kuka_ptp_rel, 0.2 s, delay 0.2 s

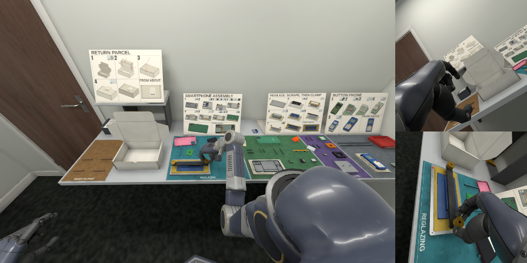R joints 18 22 16 95 27 -97 -56, 475 -315 65, 0 0 -100, 86 51 0, 17, tips 14 30 124, 23 62 125, 6 61 125, -10 43 56, -22 42 51. L joints 23 4 32 100 91 -92 -77, 430 279 173, 64 -51 -57, -45 35 -82, 42, tips 15 -8 118, 15 -86 119, 7 -44 74, -10 -40 66, -21 -39 60. Torso joints 644. Base. Head -30 40. Camera 106 -43 663, 66 -38 -64, -50 -87 0

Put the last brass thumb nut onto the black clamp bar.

R: PTP_REL {A1 0.05, A2 -0.06, A3 0.02, A4 -0.08, A5 0.03, A6 0.09, A7 -0.12}
R: GRIP(1.4)
L: GRIP(42.3)
